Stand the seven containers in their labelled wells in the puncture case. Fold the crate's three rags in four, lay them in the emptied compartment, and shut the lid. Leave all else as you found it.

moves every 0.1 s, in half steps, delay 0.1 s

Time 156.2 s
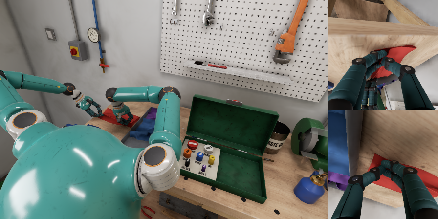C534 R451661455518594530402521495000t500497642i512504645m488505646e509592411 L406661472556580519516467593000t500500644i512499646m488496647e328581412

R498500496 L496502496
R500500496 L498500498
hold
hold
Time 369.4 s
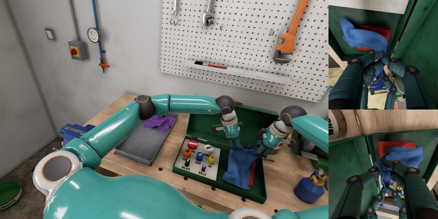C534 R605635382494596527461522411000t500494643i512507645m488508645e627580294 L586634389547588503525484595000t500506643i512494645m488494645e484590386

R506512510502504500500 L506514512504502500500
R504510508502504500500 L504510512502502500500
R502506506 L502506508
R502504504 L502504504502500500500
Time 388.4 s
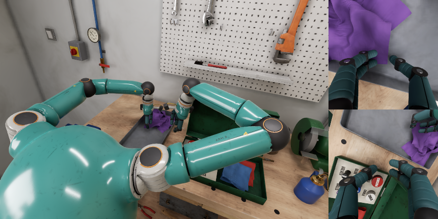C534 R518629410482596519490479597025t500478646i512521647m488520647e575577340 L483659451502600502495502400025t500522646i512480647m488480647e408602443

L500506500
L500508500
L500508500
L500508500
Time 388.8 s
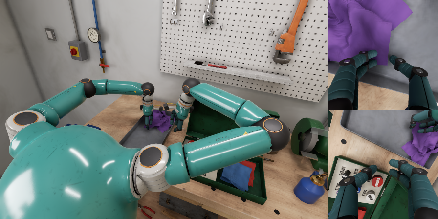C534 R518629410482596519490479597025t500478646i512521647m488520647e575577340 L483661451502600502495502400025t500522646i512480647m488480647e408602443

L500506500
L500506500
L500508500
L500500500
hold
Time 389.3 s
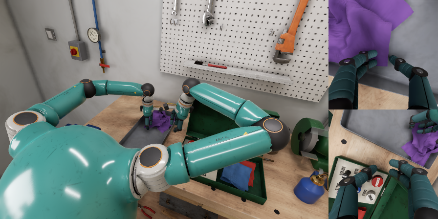C534 R518628410482596519490479597025t500478646i512521647m488520647e575577340 L483662451502600502495502400025t500522645i512480647m488479646e408603443

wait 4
Lm500499500
L500502500
L500504500m500499501
L500506500
hold
L500508500t500495499i500504499m500503499
Lt500490497i500508498m500507498
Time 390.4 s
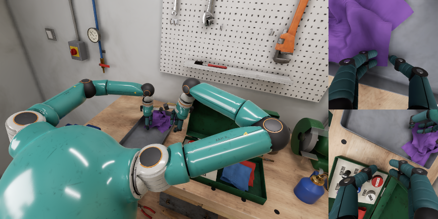C534 R518628410482596519490479597025t500478646i512521647m488520647e575577340 L483661451502600502495502400025t500522645i512480647m488479647e408603443

Lt500484494i500513496m500512496
Lt500481492i500515495m500515495
hold
Lt500496500i500505499m500505500
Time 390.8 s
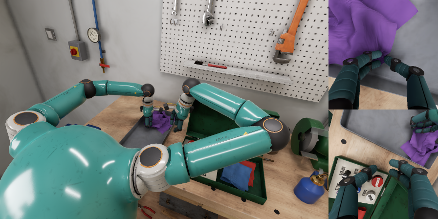C534 R518629410482596519490479597025t500478646i512521647m488520647e575577340 L483662451501600502495502400000t500507640i512491643m488490643e408603443

L502502500t500502503i500501501m500500502
L502504500t500504503i500499501m500498502
L500506500t500505503i500499501m500498502
Lt500505503i500498502m500497502
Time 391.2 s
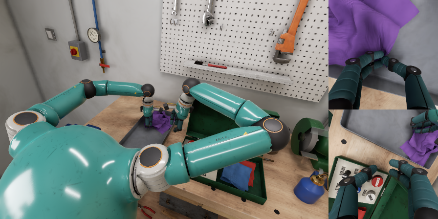C534 R518628410482596519490479597025t500478646i512521647m488520647e575577340 L483662451502600502495502400000t500505641i512493644m488493643e408603443

L500508500t500505503i500497502m500496502
Lt500505503
L500508500t500506503i500496502m500495502
Lt500509503i500493502m500493502
L500506502t500510504i500492502m500492503
Lt500511504i500492502m500492503
Lt500510504i500493502m500492503
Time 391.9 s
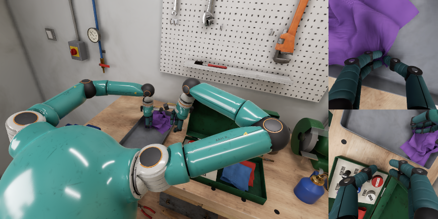C534 R518629410482596519490479597025t500478646i512521647m488520647e575577340 L483662451502600502495502400003t500510643i512489645m488490645e408603443

Lt500505502i500498501m500496502
Lt500507503i500499501m500496502
L498508498t500502501i500501500m500499501
L498506498t500498500i500503499m500502500
Lt500493498i500507498m500505499
Lt500487494i500512496m500511496
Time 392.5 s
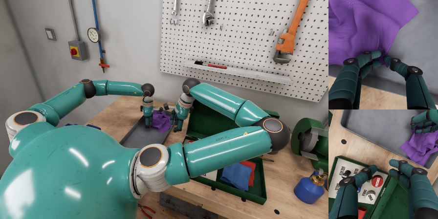C534 R518629410482596519490479597025t500478646i512521647m488520647e575577340 L483662451502600502495502400003t500510643i512488645m488490645e408603443

L500506500t500485493i500513495m500512495
L500506500t500488494i500511496m500511496
Li500510496
L500506500t500492496i500509497m500507498
Lt500493497i500507497m500505498
Lt500495498i500506498m500503499
L500508500t500493497i500507497m500505498
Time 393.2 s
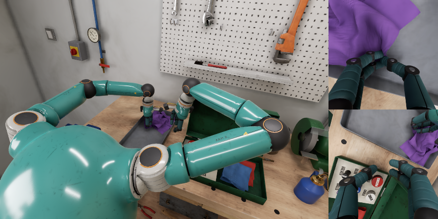C534 R518628410482596519490479597025t500478646i512521647m488520647e575577340 L483662451502600502495502400000t500502641i512494644m488497643e408603443

Lt500489495i500510496m500508497
Lt500489494m500508496
Lt500489494i500511495m500509496
L500506500t500489494
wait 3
L500504500
L500502500
L500496500
L500490500
L498482500t500489494
L496478500498502498500
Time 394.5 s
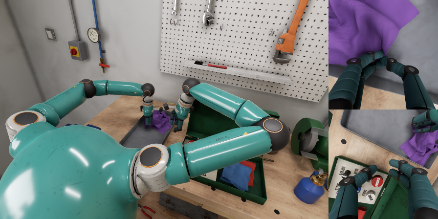C534 R518629410482596519490479597025t500478646i512521647m488520647e575577340 L483661451502600502495502400000t500502641i512494644m488497644e408603443

L492478500494504490500i500511495
L486478500492506484500
L484480502492506482500
L486482500492506484500m500509496
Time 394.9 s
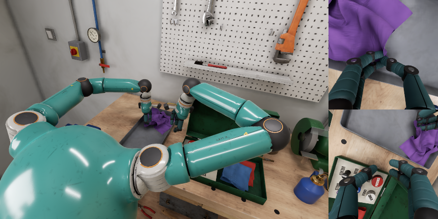C534 R518628410482596519490479597025t500478646i512521647m488520647e575577340 L481656451508600498492499400000t500502641i512494644m488497644e403602444

L488486500492504486500
L490488500494504488500
L494492500496504492500
L496496500496502496500t500488494
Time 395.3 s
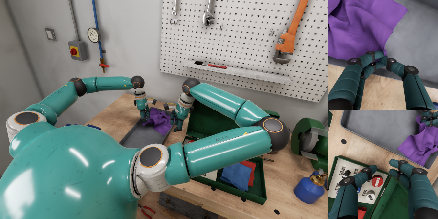C534 R518628410482596519490479597025t500478646i512521647m488520647e575577340 L479653451519598493488495401000t500502641i512494644m488497644e394603445

hold
hold
Li500512495m500510495
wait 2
R498502502500502500500 Lt500488493
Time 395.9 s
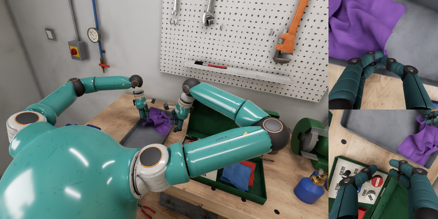C534 R518628410482596519490479597025t500478646i512521647m488520647e575577340 L478652451521597491487493401000t500501642i512494644m488497644e393603445

R496502506498506500500 L498500502500500498500
R494504510496510500500 L496498502
R492506514496514500500 L494498500500502496500
R490510520496518500500 L492496500498502494500
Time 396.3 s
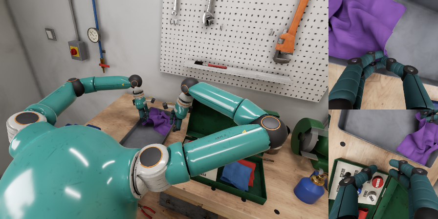C534 R517629412483597518495481598025t500478646i512521647m488520647e574576342 L478652451522597491487494401000t500501642i512495645m488497644e392604445

R486510526494522500500 L490496502498502492500
R484512528492526500500 L488496502498504492500
R484512528492528498500 L488496502498504492500
R484512528492528498500 L490494500498502492500
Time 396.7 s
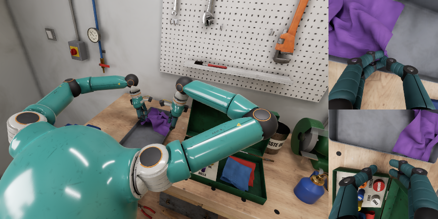C534 R514632417486598516513486598025t500478646i512521647m488520647e572576350 L476651452527596489484493402000t500501642i512495645m488497644e388605446

R484514528492528500500 L488496500496502492500
R486516528492528500500 L488496500496504492500
R486518528494528500500 L488496502498502492500
R486520530494526498500 L488498502498502492500
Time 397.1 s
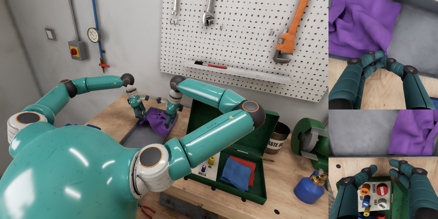C534 R511635424490599512534492594025t500478646i512521647m488520647e569576361 L473650452533593486481492402000t500501642i512495645m488497644e382606445

R486522530494526496500e474496544 L486498502498502492500
R488524530494528496500 L486498502498502490500
R488524530494528498500 L486500500496502490500
R490526528494526498500 L488500500496502492500
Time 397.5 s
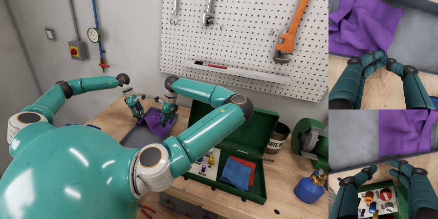C534 R508640430494599509553495585025t500478646i512521647m488520647e564576370 L470649452539591484479492402000t500501642i512494645m488497644e377608445

R492524526494524498500 L490500500498502492500
R492520522496522498500 L490500500498502494500
R494516518498516498500 L492500500498502494500
R496510512498510498500 L496500500
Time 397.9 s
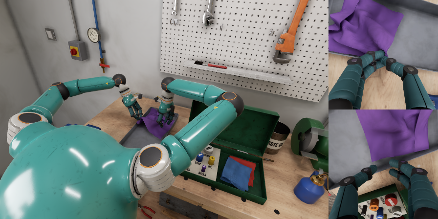C534 R506645436497600506567498574025t500478646i512521647m488520647e559578377 L468649452544588482478491403000t500501642i512494645m488497644e372610444

R498506506498506498500 L498500500
hold
R500500502
hold
hold
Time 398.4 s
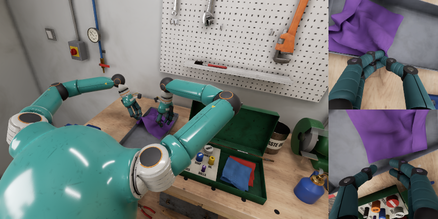C534 R506646437498600505570498572025t500478646i512521647m488520647e558579380 L468649452545588482477491403000t500501642i512494645m488497644e371610444

R498502498
R496506496
R492514494500498498500
R488520494
R484524492500498498500
